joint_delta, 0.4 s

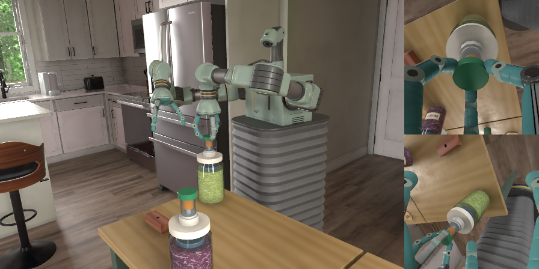R joints 83 27 -54 92 -132 118 -22, 553 -66 311, 16 43 -89, -67 -61 -41, 142, tips 0 -80 147, 69 40 147, -69 40 147. L joints 109 27 -93 112 -108 107 -110, 425 82 267, 2 -1 -100, -94 -34 -2, 38, tips 0 26 145, 24 -14 145, -23 -14 145. Torso joints 388. Base. Camera 994 1159 597, -43 -86 -26, -89 46 -5

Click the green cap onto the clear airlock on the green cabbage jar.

R501499499494500500497500t500500500i500500500m499500500 L490499492499496495500485t500470484i463522475m537523473 B500500500
